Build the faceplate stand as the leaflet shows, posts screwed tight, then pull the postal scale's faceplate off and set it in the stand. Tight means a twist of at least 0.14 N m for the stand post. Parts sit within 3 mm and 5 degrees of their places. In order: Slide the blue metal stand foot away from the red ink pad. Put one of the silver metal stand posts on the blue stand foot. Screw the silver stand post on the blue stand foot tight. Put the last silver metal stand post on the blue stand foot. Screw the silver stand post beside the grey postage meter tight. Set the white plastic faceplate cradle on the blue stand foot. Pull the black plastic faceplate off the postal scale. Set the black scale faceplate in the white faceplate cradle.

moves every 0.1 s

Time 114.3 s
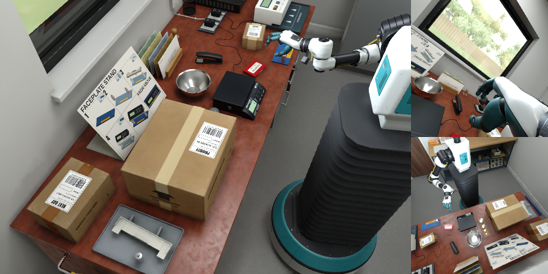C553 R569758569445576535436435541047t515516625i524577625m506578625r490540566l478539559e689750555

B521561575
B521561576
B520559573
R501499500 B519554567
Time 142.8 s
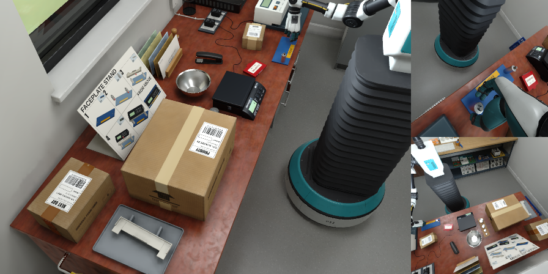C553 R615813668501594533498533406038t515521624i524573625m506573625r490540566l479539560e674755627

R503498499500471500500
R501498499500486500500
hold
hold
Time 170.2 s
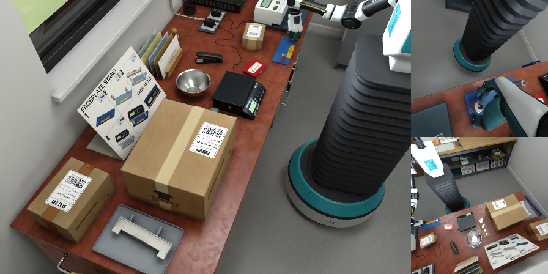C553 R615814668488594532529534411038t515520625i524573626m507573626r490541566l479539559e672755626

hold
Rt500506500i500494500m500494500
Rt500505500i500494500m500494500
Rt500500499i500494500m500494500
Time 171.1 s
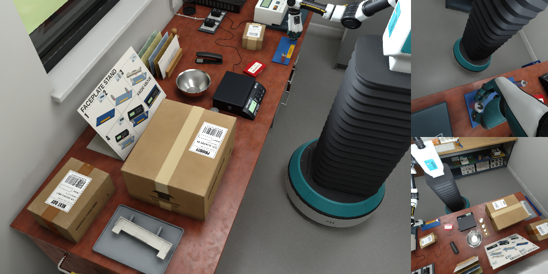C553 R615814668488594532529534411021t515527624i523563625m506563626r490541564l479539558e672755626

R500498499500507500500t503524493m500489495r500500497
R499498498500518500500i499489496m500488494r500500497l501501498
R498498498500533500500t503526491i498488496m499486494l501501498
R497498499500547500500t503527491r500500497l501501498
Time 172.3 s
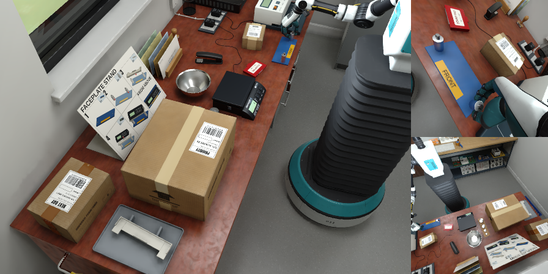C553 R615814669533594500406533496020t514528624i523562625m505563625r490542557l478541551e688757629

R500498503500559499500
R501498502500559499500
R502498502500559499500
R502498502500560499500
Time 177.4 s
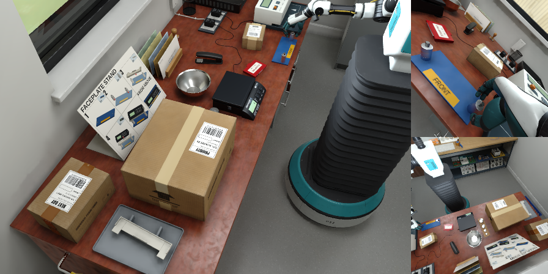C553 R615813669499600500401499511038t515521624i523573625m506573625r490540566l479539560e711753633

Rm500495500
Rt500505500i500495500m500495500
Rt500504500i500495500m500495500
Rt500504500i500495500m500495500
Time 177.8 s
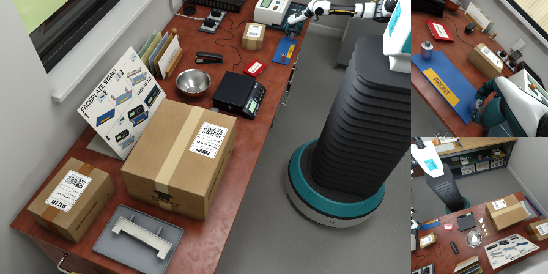C553 R615813669499600500401499511027t515525624i523568625m506567625r490540566l479539560e711753633

Rt500499500i500495500m500495500
Ri500495500m500495500
Ri500495500m500495500
Ri500494500m500494500
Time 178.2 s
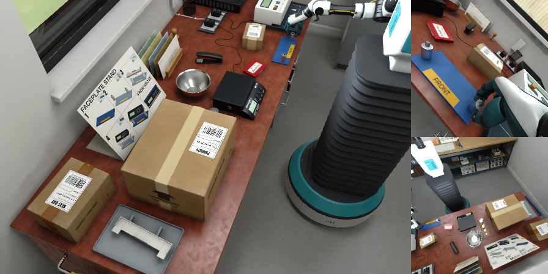C553 R615813669499600500401499511022t515525625i523562626m506562626r490540566l479539560e710753633

Rt500503499i500498499m500498499
Rt501516496i499493497m500493496r500500498l500500498
Rt502528491i498488495m500488493r500500497l500500497
Rt503534487i497484494m499484492l501500497
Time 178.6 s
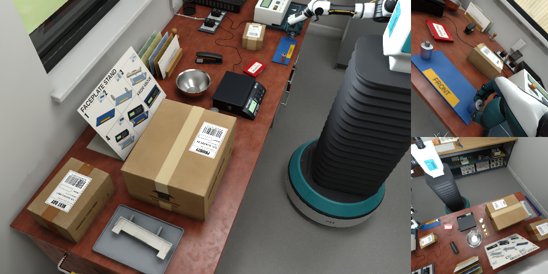C553 R615814669499600500401499511017t515527624i524559625m506560625r490540564l479539558e710753633

Rr500500497l501500497
R500498498500507500500i497483493m499483492r500500497
R501498499500516500500l500500497
R501498499500523500500r500500497
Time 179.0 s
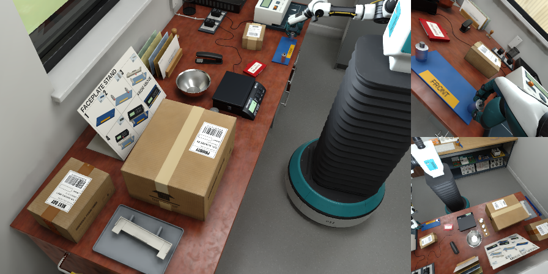C553 R615813669499600500402499521016t514528624i525559625m507560626r490540561l479539555e711755631

R501498498500525500500
R501498498500526500500t505532487i496484494m497482491r500501497l500501498
R501499498500525500500
R501498498500525499500
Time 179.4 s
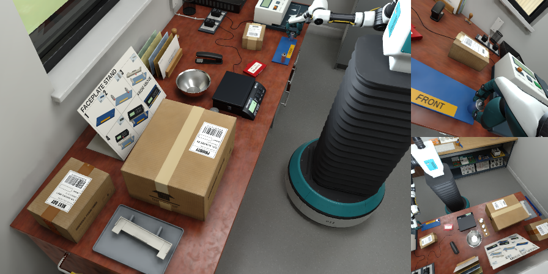C553 R615813669499600500413499549016t513528624i525558625m507560626r490541558l479539553e710760624

R501498499500525499500t507532487i496484493r500501498l500501499
R501499499500526500500
R500498499500526500500
R500498498499526499500r499501499l500501499
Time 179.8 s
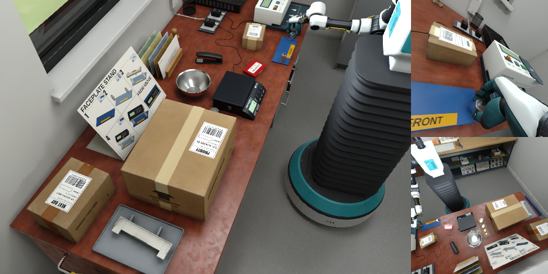C553 R615813669499600500438499579016t514528624i525558625m507560626r490542556l478541552e705765617

R500498498499525499500
R500498498500525500500
R500498498500525500500
R500498498500526500500
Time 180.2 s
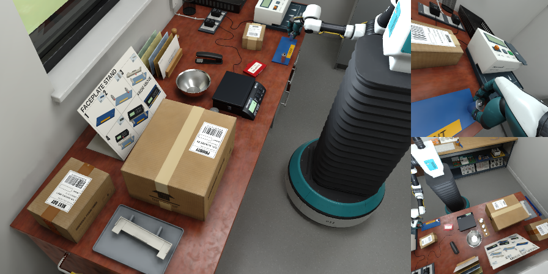C553 R615813669499600500469500595016t514528624i525558625m507560626r490542556l478542551e697768611

R500498498500525499500
R500498498500518499500
R500498498499509500500
hold
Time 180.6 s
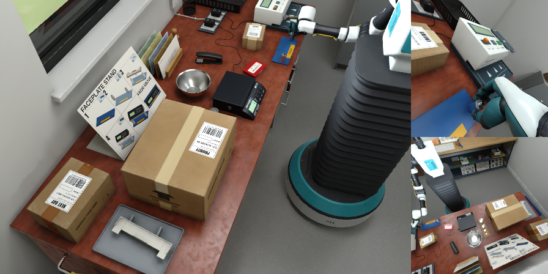C553 R615813669499600500493500600016t515528624i525558625m507560626r490542556l478542551e690769608

Rt507532487r500501500
R500498498500500500500
hold
hold
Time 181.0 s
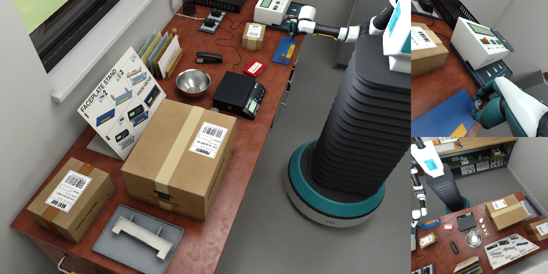C553 R616813669499600500494500600016t516528624i525559625m507559626r490543556l478542551e690769608

Rt504522493i497489496m499488495
Rt501505499i499497499m500497499
Rt500498500i500501500m500501500
Rt500496500i500503500m500504500
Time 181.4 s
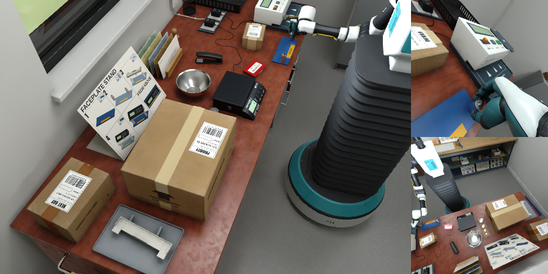C553 R616813669499600500494500600019t516527624i525560626m507561626r490543556l478542551e690769608

Rt500494500i500508500m500508500r500499501l500500501
Rt500490500i500514499m500514499r500498503l500499504
Rt500495500i499513499r501497505l500499503
Rt500499500i499506500m500506499r500499506l501498505
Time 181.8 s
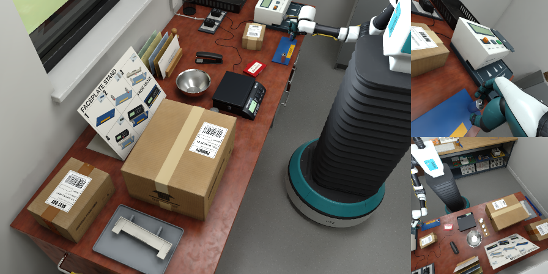C553 R615813669499600500494500600039t515519624i525572625m507573625r490541559l478541554e690769608

Rm499500500r500499504l501500503
Rm500498500l500500503
Rr500500502l500500502
Rr500500502
Rr500500502
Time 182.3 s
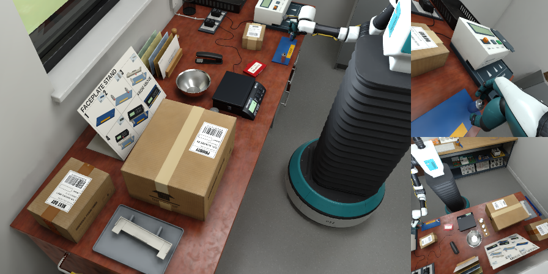C553 R615813669499600500494500600038t516520624i524573625m506573625r490540564l478540558e690769608

Rr500500502l501500501
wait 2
R500499499500490500500l500499501
R500499499500479500500
R500499499500466500500
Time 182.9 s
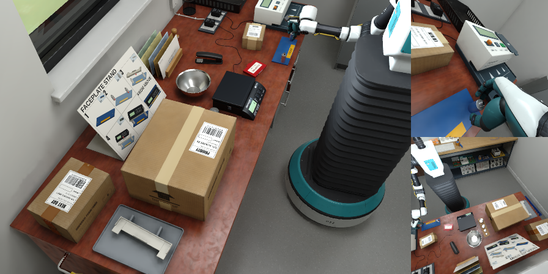C553 R615814669499600499481500598038t516520624i524573625m507573625r490540566l479539560e693769609

R500498499501456500500
R500498499501451500500
R500498499500450501500
R500498499500452501500
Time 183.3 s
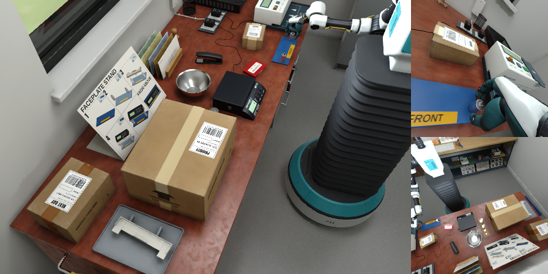C553 R615814669500600500432500573038t516520624i524573625m507573625r490540566l478539560e707763620

R500498499500453501500
R499497498500460501500
R499497499500469501500
R499498499500481500500
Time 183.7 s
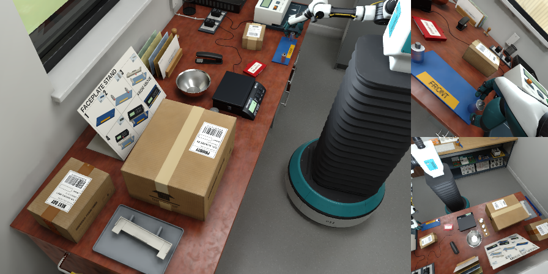C553 R615813669499600500402499518038t516520624i524573625m507573625r490540566l478539560e711754631

R500498499
R500498498499498500500
hold
hold
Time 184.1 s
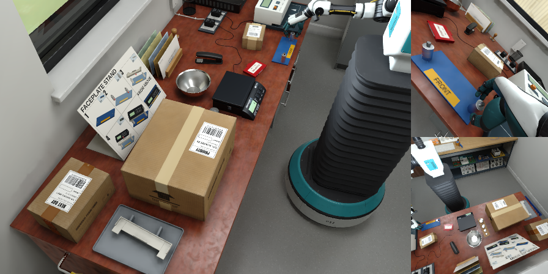C553 R615813669499600500401499511038t516520624i524573625m507573625r490540566l478539560e711753633

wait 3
R500499499
hold
hold
R500499499
hold
hold
Rt499504500i500495500m500495500
hold
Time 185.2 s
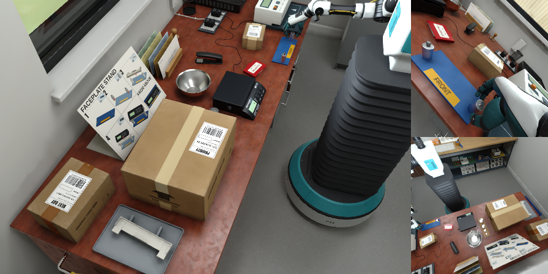C553 R615814669499600500401499511037t515521624i524572626m507572625r490540566l478539560e711753633

Rt500504500i500494500
Rt500504500i500494500m500495500
Rt500504500i500494500m500495500
Rt500504500i500494500
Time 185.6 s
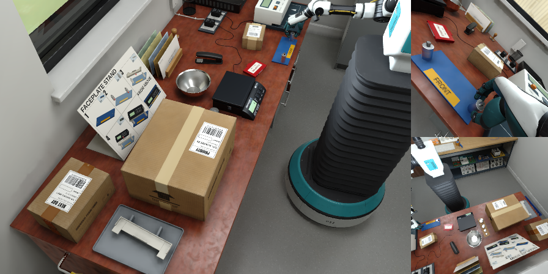C553 R615814669499600500401499511024t515526624i524565626m507566625r490540566l478539560e711753633

Rt500499500i499494500m500495500
Ri499494500m500495500
Ri500499500m500495500
Rt501511498i499495498m499496498r500500499l501500499
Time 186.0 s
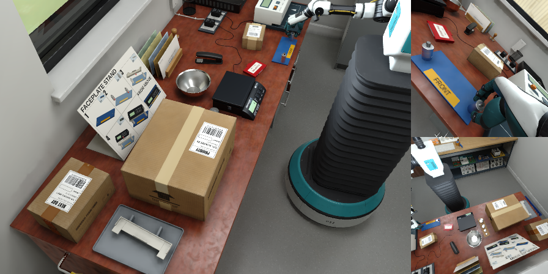C553 R615813669499600500401499511021t515525624i524560626m507561626r490540566l478539560e711753633

Rt502524493i498489495m499492495r500500497l501500497
Rt503529491i497486495m499489494
R500498500500504500500t502523492i498488495m500490495r500500497
R500498500500513500500t502523492i498487495m500489495r500500497l501500497
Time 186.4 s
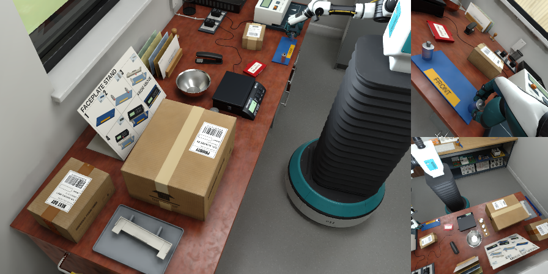C553 R615814669499600499401499511017t515528624i523559625m506561625r490540563l479539557e711753633

R500498500500521500500t502526491i498485495m500488495
R500498500500524500500t502528490i497485494m499487494r500500497
R500498500501525500500t503528489r500500497l500500498
R500498500501525500500t504529489m499486494l500500498
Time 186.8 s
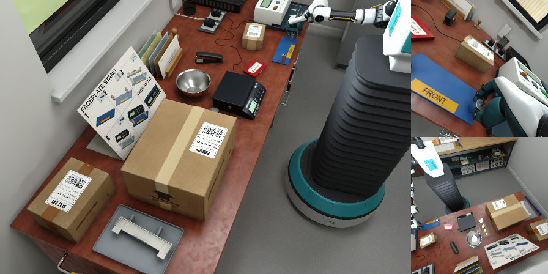C553 R615814669499600499409499542016t515529624i524559625m506561625r490540560l479539554e711758627

R500498500500525500500t504530488i496484494m499485493r500501497l500501498
R500498500500525500500
R501498500500525499500l500501499
R501498500500525499500i497483493m499486493r499501499l500501499
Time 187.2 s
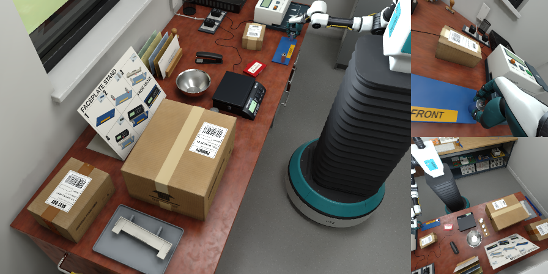C553 R615814669499600499426499568016t515529624i523559626m506561625r490541557l479540552e707763619

R501498500500525499500t503532487i497482492m499485493
R501498500501525499500
R501498500501525499500r500502499l500501499
R502498500500525500500
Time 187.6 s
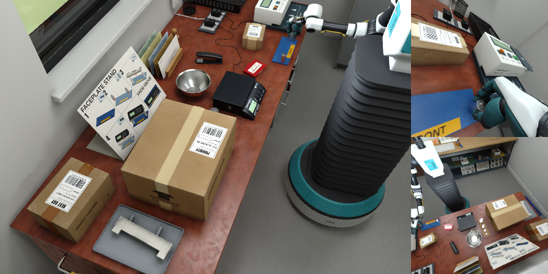C553 R615814669499600500454500589016t512529624i523558625m505561625r490541557l478541551e699767612

R502498500500523500500
R502498500500517499500t509532487i497484493
R502498500500512499500
R502498500500509499500
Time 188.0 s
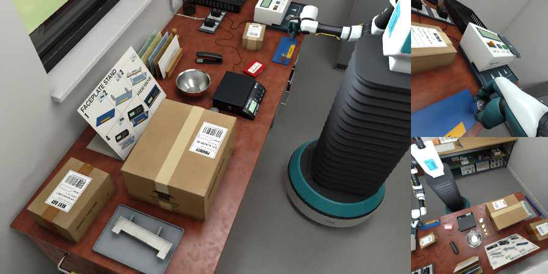C553 R615814669499600500482500598015t509529624i523557625m504561625r490543556l478542551e693769609

R502498499500508500500
R502498499500508499500t512532487
R502498500500507499500
hold
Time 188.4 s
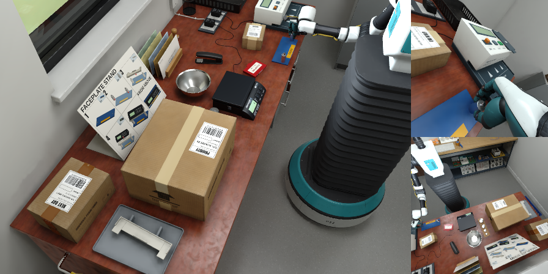C553 R615814669499600500492500600015t509529624i523557625m504561625r490543556l478542551e690769608

R502498499500502500500
R501498499500500500500t514532486m501484492
hold
hold
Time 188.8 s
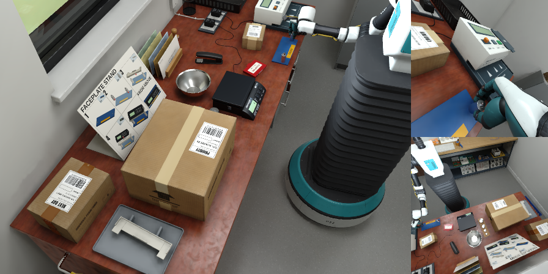C553 R615814669499600500493500600015t509529624i523557625m506561625r490543556l478542551e690769608

R500498499
hold
Rt510522493i498490496m499489495
Rt502505499i500498499m500497499
Rt500498500i500502500m500501500
Rt500496500i500504500m500503500
Rt501494500i500509500m500506500r500500501l500500501
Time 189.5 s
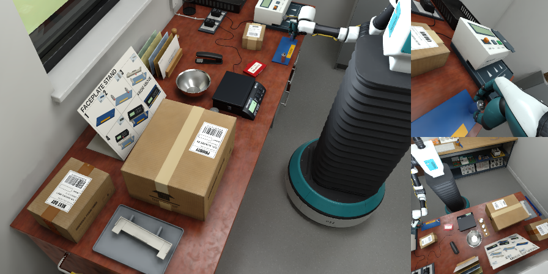C553 R615814669499600500493500600021t509526624i524560625m507564625r490543556l478542551e690769608

Rt504490500i500515500m500512500r500498504l500499504
Rt504494500i500512500m500509500r500499503l501497504
Rt504498501m500505500r500498506l500499504
Ri500501500r500499505
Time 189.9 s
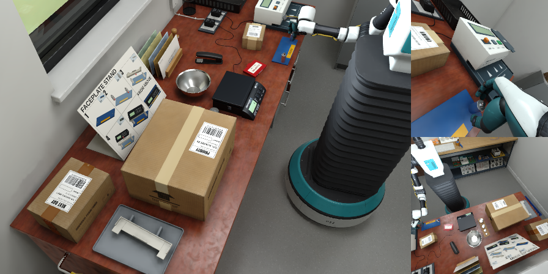C553 R615814669499600500493500600040t513519624i524573625m507574625r490541559l478540554e690769608

Rr500500504l500500502
Rt501501500r500500503
Rr500500502l501500502
hold
Rr500500501l500500502
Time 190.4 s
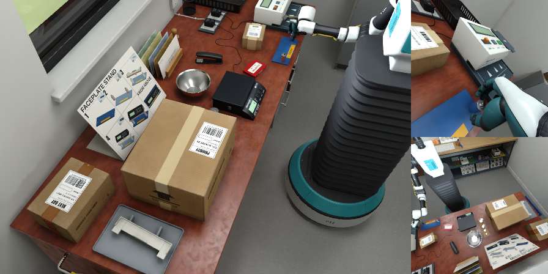C553 R615814669499600500493500600038t515521624i524573625m507574625r490540565l478540558e690769608

Rr500500501
hold
Rl501500501
Rt500497500i500503500m500502500
R500491499t500491500i500509500m500508500
R500480499
R496466497500496500500
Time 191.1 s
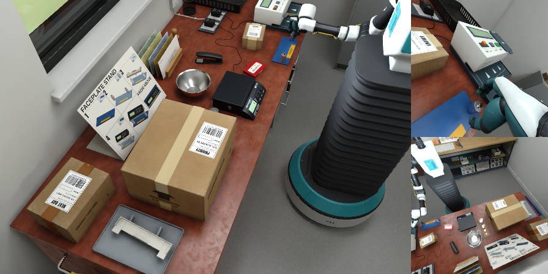C553 R615811669499600500493500600051t515514624i524580625m507580625r490540566l479540559e690769608

R491457493499491500500l500499500
R480457486499482501500
R469464479498473501500
R463471474498467501500
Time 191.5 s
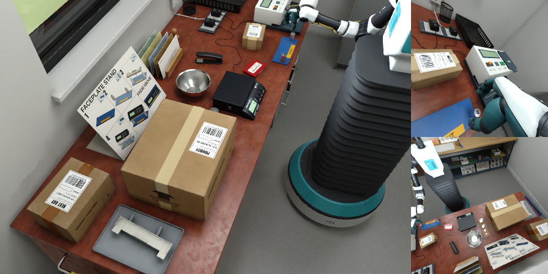C553 R608795664499600498470501596055t515512624i524582625m507582625r490540566l479539559e687768610

R461473474499465502500
R461473473501464504500
R461473473503464505500
R462473472505466505500
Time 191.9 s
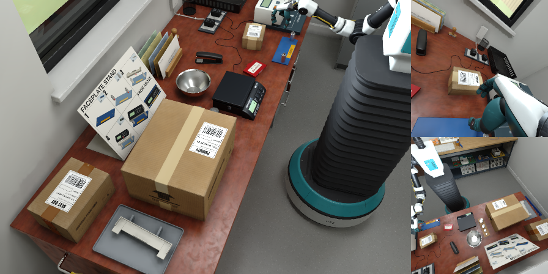C553 R590784653495600499425497566055t515512624i524582625m507582625r490540566l479539559e680767609

R462472473506466506500
R461472472508466508500
R462473473509467509500
R462473472510468510500
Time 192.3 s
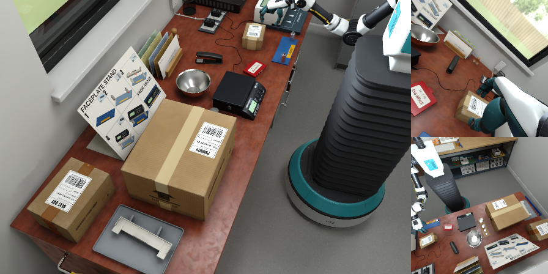C553 R574773642484599506404483524055t515512624i524582625m507582625r490540566l479539559e671765607

R461472471511469511500
R462472471512470512500
R464473473513472513500
R472478478511478511500
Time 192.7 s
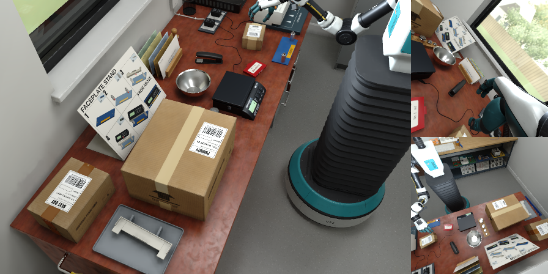C553 R558762632465593512407468481055t515512624i524582625m507582625r490540566l479539559e661762604

R479484483508484509500
R489491490504491505500
R496495496
hold
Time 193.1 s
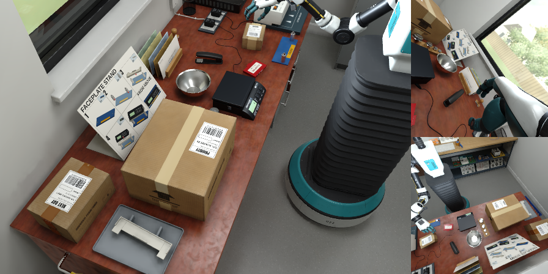C553 R553759629458590513412464469055t515512624i524582625m507582625r490540566l479539559e658760603

hold
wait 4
R502498498
hold
hold
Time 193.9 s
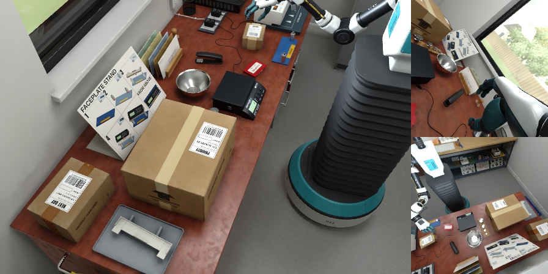C553 R553759629458590513412464469055t515512624i524582625m507582625r490540566l479539559e658760603

hold
B501501501
B504507506
B509517515
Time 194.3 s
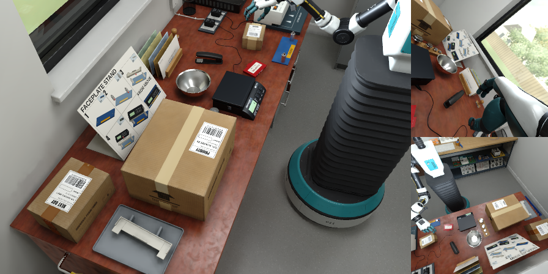C553 R552759628458590512412463469055t515512624i524582625m507582625r490540566l479539559e657760602

B515529526
B520539535
R496500495501500500500 B524547542
B527554548
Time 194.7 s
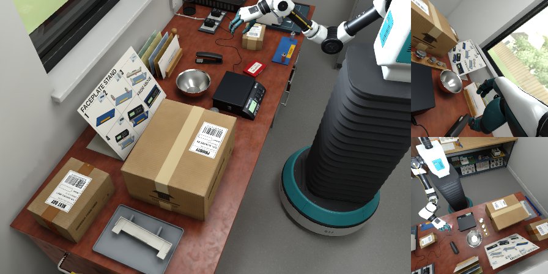C553 R530759596457590508417463459055t515512624i524582625m507582625r490540566l479539559e639760585

B529559552
B530561554
B530562554
B529560553
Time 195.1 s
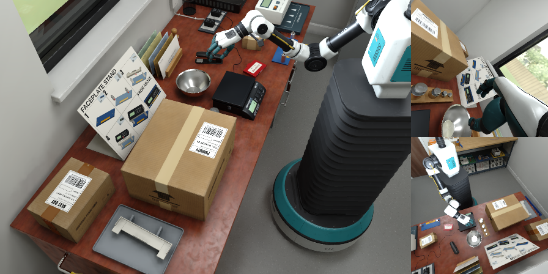C553 R504760549456590501424464447055t515512624i524582625m507582625r490540566l479539559e615760556

B527555549
R502497500 B524548543
B520539535
B516530527
